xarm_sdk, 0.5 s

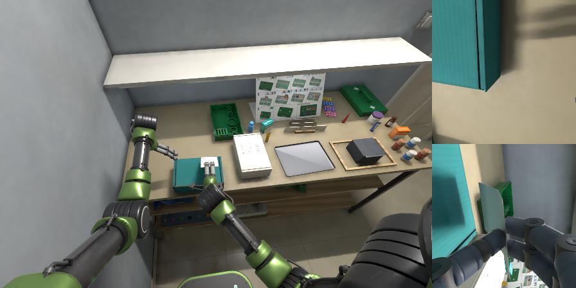R 567 -49 959, 96 -7 -26, 26 -2 97, 0, tips 0 -6 144, 12 7 146, -12 6 146. L 652 170 940, -4 -30 -95, 14 94 -31, 126, tips 0 75 145, 12 -74 147, -12 -74 147. Base. Head -8 52. Camera 108 -14 1714, 61 -8 -79, -14 -99 0
right.set_servo_cartesian([566.6, -48.8, 959.2, 105.0, 0.2, 85.6])
right.set_gripper_position(0)
right.move_thumb(0.0, -5.7, 144.3)
right.move_index(11.5, 6.9, 145.7)
right.move_middle(-11.5, 6.3, 145.9)
left.set_servo_cartesian([652.4, 170.0, 939.6, -162.1, 0.0, 171.7])
left.set_gripper_position(850)
left.move_thumb(0.0, 75.2, 145.3)
left.move_index(11.5, -74.0, 146.5)
left.move_middle(-11.5, -74.3, 146.8)
base.move(0.0, 0.0, 0.0)
head.move(-8.0, 52.2)

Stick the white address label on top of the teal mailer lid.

right.set_servo_cartesian([566.7, -45.4, 959.5, 105.0, 0.3, 85.7])
right.move_thumb(0.0, 4.7, 139.8)
right.move_index(11.5, -4.9, 139.9)
right.move_middle(-11.5, -6.3, 139.9)
left.set_servo_cartesian([652.3, 173.4, 938.8, -162.0, 0.0, 171.7])
left.move_thumb(0.0, 75.5, 145.1)
left.move_index(11.5, -74.2, 146.1)
left.move_middle(-11.5, -74.3, 146.1)
base.move(0.0, 0.4, 0.0)
